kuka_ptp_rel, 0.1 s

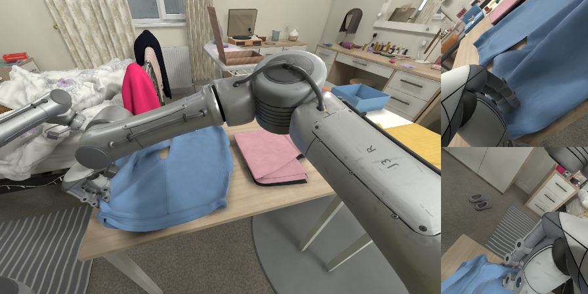R joints 111 -2 -83 89 108 -37 -7, 342 382 848, 0 0 -100, -42 91 0, 0, tips 16 36 134, 27 49 134, 6 52 136, -11 51 132. L joints 35 79 -29 80 117 -72 -66, 601 545 778, 6 -3 -100, -42 91 -5, 54, tips 13 -16 134, 25 -86 136, 7 -86 135, -11 -86 131. Torso joints 550. Base. Camera 139 19 1258, 75 12 -65, 16 -99 0

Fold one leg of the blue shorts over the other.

R: PTP_REL {A1 -0.02, A2 -0.02, A3 0.01, A4 -0.05, A5 0.02, A6 -0.03, A7 -0.04}
L: PTP_REL {A1 -0.15, A2 0.04, A3 0.09, A4 0.07, A5 0.03, A6 0.17, A7 -0.16}
